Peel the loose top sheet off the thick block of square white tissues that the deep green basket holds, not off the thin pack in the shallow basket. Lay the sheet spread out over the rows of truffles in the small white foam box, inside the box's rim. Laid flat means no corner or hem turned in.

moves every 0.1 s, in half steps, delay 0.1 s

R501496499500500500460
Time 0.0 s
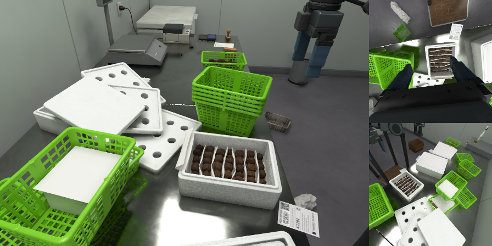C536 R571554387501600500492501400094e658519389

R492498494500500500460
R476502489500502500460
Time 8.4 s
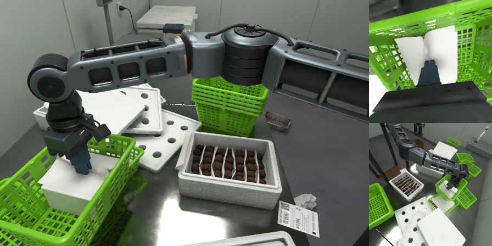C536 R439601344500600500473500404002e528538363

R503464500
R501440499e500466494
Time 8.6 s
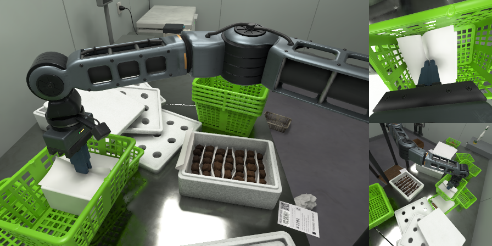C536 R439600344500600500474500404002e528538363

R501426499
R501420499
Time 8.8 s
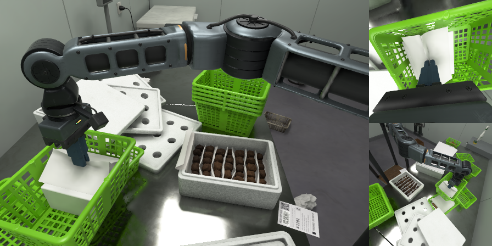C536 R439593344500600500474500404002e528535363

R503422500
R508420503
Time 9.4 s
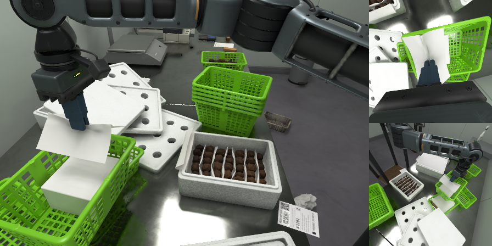C536 R446570347500600500474500403002e532521365

R591512533499496501500e577496579
R594526533e581502575
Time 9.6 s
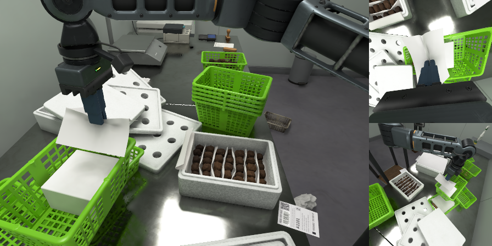C536 R455570350500600501475501403002e540519372

R592530531499496499500e577508565
R594530533e580508559
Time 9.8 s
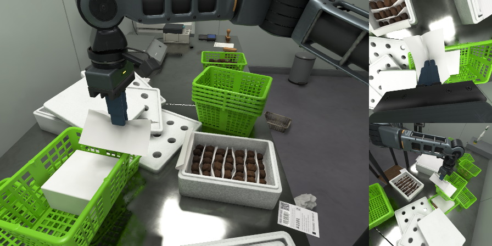C536 R465574354500600500477500403002e549519381

R591530533499498499500e580510553
R592532531499496499500e582512549
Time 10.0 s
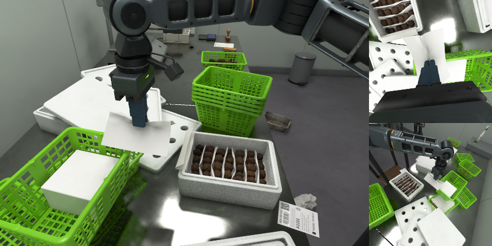C536 R475577357500600500478500403002e558520387

R592530531e582514544
R592530531500498500500e586514540
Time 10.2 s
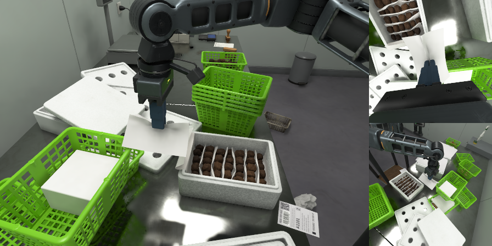C536 R485581361500600500479500402002e568521393

R590530531500496500500e587514534
R590534531e585516530
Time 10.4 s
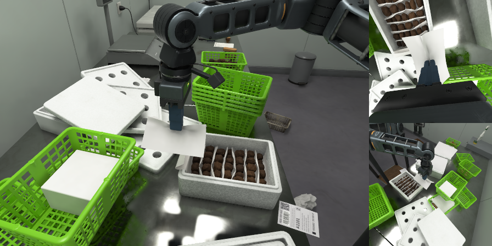C536 R495585365500600500480500402002e577522397

R588538530499496499500e584520525
R587542528e586522521
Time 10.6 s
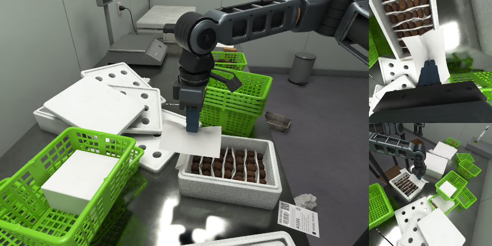C536 R505589368500600500481500402002e587524401

R584544528e584526517
R578546528e580526512
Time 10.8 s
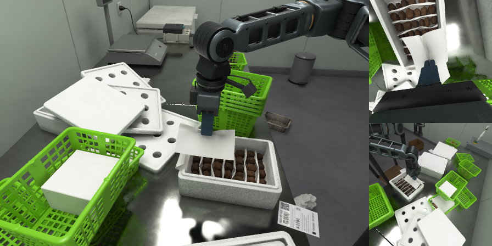C536 R514594372500600500482500402002e597526403

R571546523500500500500e573524508
R555536517
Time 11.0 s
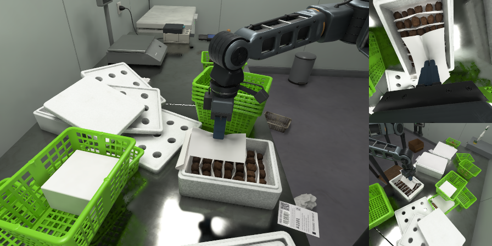C536 R523600375500600500482500402002e606529404

R536524510
R518510505
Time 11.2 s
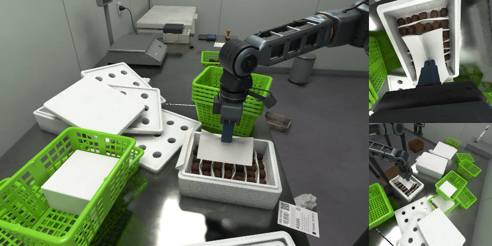C536 R528604377500600500482500402002e613532405

R507500502
hold
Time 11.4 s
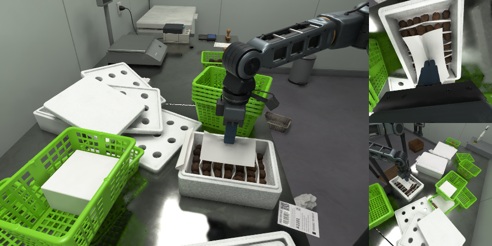C536 R529605377500600500482500402002e615533405

hold
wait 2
R502498496
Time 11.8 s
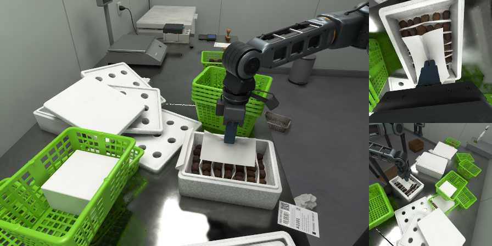C536 R529605377500600500482500402002e615533405

hold
hold
